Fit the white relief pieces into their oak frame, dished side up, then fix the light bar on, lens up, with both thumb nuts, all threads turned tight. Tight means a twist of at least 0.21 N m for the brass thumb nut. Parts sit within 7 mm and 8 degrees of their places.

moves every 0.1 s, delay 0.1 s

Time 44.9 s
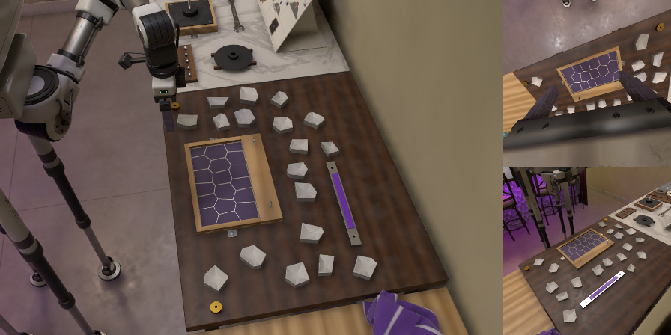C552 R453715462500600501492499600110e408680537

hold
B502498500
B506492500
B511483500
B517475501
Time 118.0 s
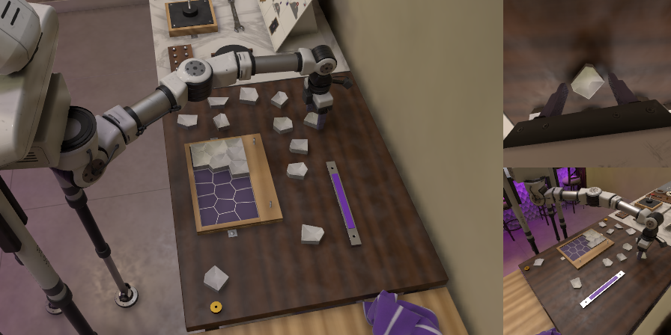C552 R549785525500600501532501405073e463721497

hold
R500500500500500500460
R500500500500500500460
R500500500500500500460
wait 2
R500500500500500500460
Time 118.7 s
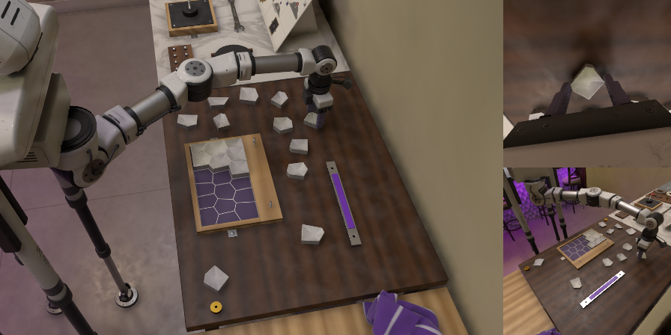C552 R549785525500600501532501405057e463721497

R500500500500500500490
R500500500500500500490
R500496500500500500490
R500490500
R498481498500502500500
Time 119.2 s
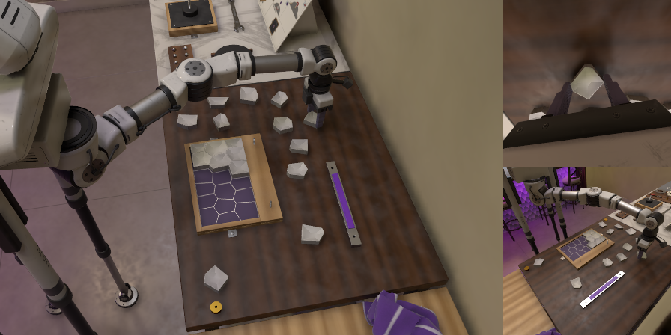C552 R549783525500600501532501405057e463720497

R494473496500505500500
R486470489500513500500
R474475479499525500500
R462483470499536500500
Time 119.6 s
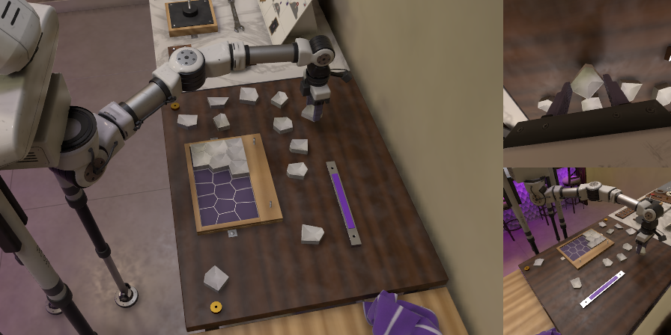C552 R544773520501600501514501401057e454713503

R454492464499543500500
R449498459499548501500
R448500458499550501500
R448500458499550501500
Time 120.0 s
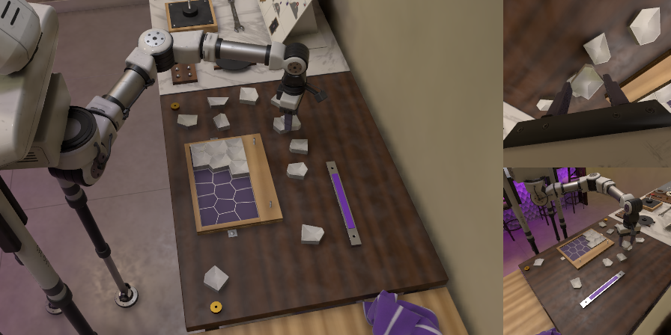C552 R524771505501600501451502413057e434709514

R448500458499549501500
R448500458499549501500
R448500458499550501500
R448501458499550501500
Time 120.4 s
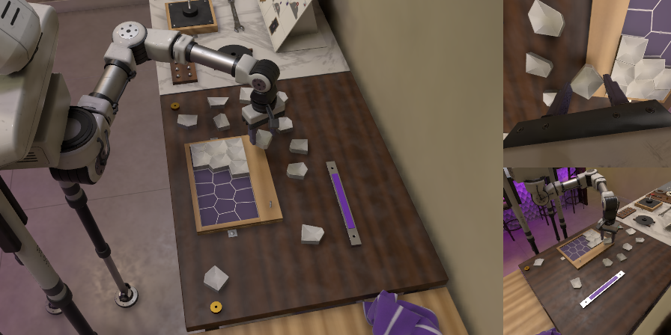C552 R503771488501600501406501465057e418708519

R448504458500549500500
R453507462500545500500e476510504
R460511467500539501500
R471512476499529501500
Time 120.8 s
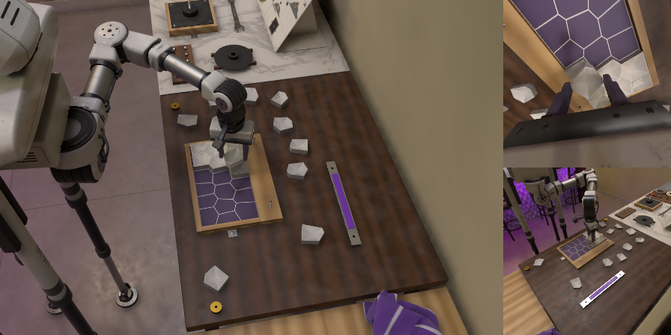C552 R484773472501600501404500527057e408711520

R483511486499517501500
R492508494500508500500
R497505498500503500500
hold
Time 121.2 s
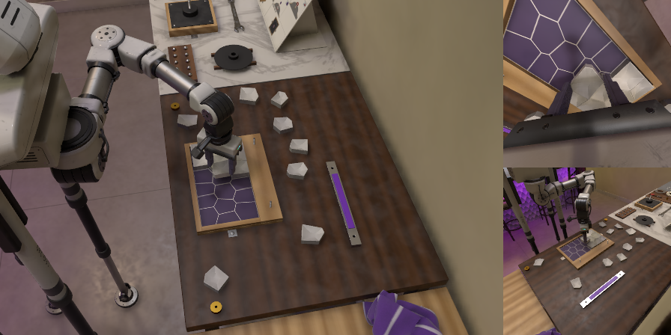C552 R479777468500600501410500543057e406713521

hold
hold
R500501499
R499503499
R499505499
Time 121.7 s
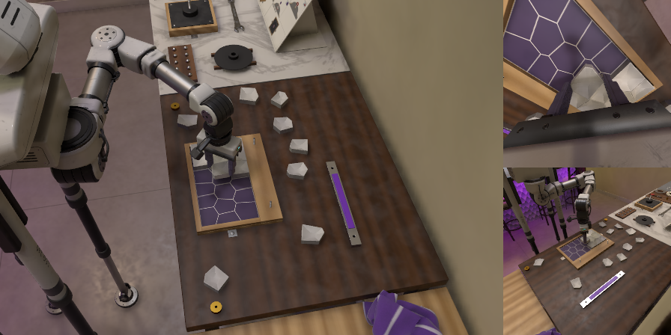C552 R479778468500600500410500543057e406714521

R500507500
R500508500
R500509500
R501507500
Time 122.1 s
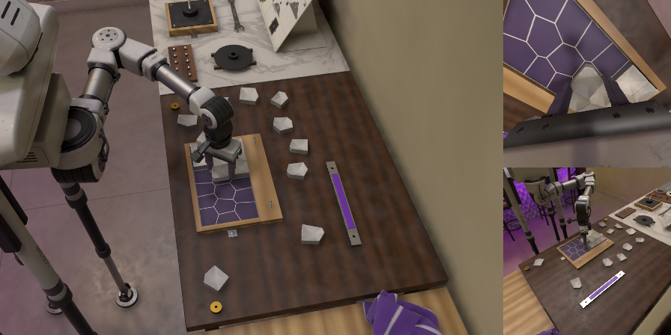C552 R479781468500600500410500543057e406715521

R502504501
R501502501500499500500
hold
R500500500
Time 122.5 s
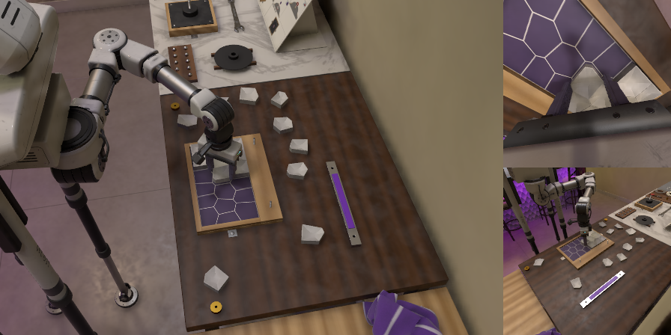C552 R479782468500600500409500542057e406716521

hold
R500500500500500500516
R500500500
hold
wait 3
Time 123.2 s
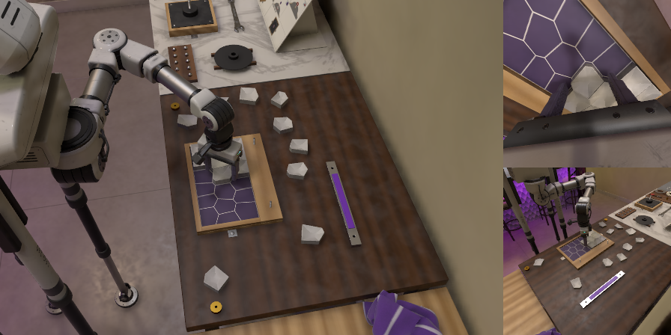C552 R479782468500600500409500542073e406716521

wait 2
R500494500
R500488501
R500483506500502500500
R500481513500503500500
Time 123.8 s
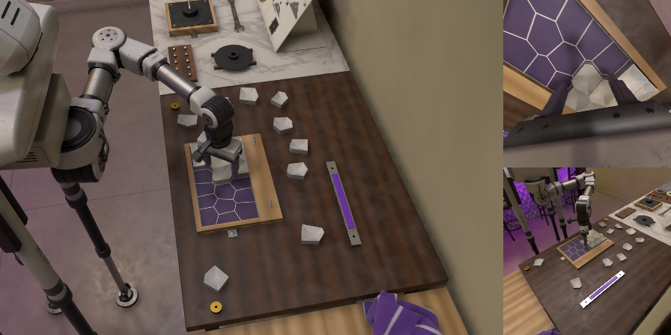C552 R479778469500600500410500543073e406714521

R500486529500506500500
R500492545500509500500
R500497560500512500500
R499499567500514500500
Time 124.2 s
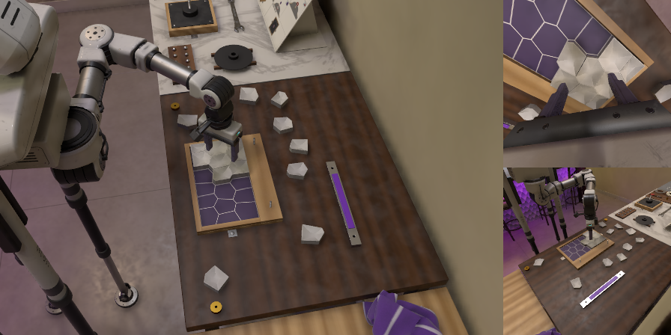C552 R479774486500600500415500553073e396713521

R499502570501515500500
R499504569501515499500
R500508561501513499500
R500510549501510500500
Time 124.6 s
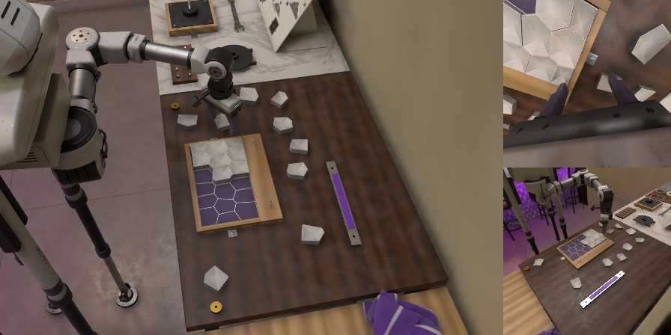C552 R478775514500600500428500569073e388716520

R500510532501506500500
R500508516501504500500
R500505506
R501503502
